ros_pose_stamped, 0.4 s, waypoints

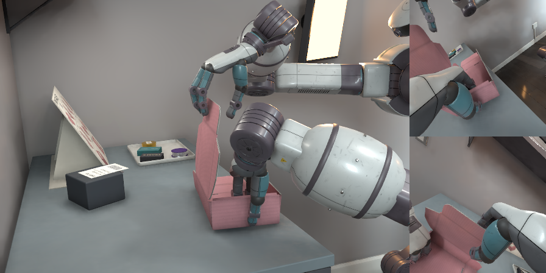R 799 99 1104, 21 0 -98, 98 2 21, 45, tips 21 25 153, 29 90 155, 6 91 155. L 770 256 888, 0 -4 -100, -2 100 -4, 4, tips 21 -50 151, 29 -73 153, 6 -75 153. Base. Camera 1026 1145 1283, -18 -96 -22, -98 19 -5
right_pose: {position: {x: 0.7990, y: 0.0987, z: 1.1043}, orientation: {x: 0.695, y: 0.711, z: 0.071, w: 0.075}}
right_gripper: {position: 0.0447}
right_thumb: {thumb_x: 0.0210, thumb_y: 0.0253, thumb_z: 0.1532}
right_index: {index_x: 0.0294, index_y: 0.0903, index_z: 0.1552}
right_middle: {middle_x: 0.0057, middle_y: 0.0905, middle_z: 0.1549}
left_pose: {position: {x: 0.7704, y: 0.2556, z: 0.8881}, orientation: {x: -0.009, y: 1.000, z: -0.022, w: 0.001}}
left_gripper: {position: 0.0037}
left_thumb: {thumb_x: 0.0214, thumb_y: -0.0496, thumb_z: 0.1509}
left_index: {index_x: 0.0293, index_y: -0.0726, index_z: 0.1531}
left_middle: {middle_x: 0.0057, middle_y: -0.0748, middle_z: 0.1531}
base: {forward: 0.0000, left: 0.0000, turn_left: 0.000}

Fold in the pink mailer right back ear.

right_pose: {position: {x: 0.8367, y: 0.0928, z: 1.1146}, orientation: {x: 0.716, y: 0.690, z: 0.069, w: 0.077}}
right_gripper: {position: 0.0442}
right_thumb: {thumb_x: 0.0212, thumb_y: 0.0251, thumb_z: 0.1532}
right_index: {index_x: 0.0304, index_y: 0.0903, index_z: 0.1542}
right_middle: {middle_x: 0.0057, middle_y: 0.0904, middle_z: 0.1548}
left_pose: {position: {x: 0.7699, y: 0.2557, z: 0.8798}, orientation: {x: -0.009, y: 1.000, z: -0.022, w: 0.001}}
left_gripper: {position: 0.0000}
left_thumb: {thumb_x: 0.0244, thumb_y: -0.0709, thumb_z: 0.1421}
left_index: {index_x: 0.0290, index_y: -0.0570, index_z: 0.1465}
left_middle: {middle_x: 0.0062, middle_y: -0.0665, middle_z: 0.1495}
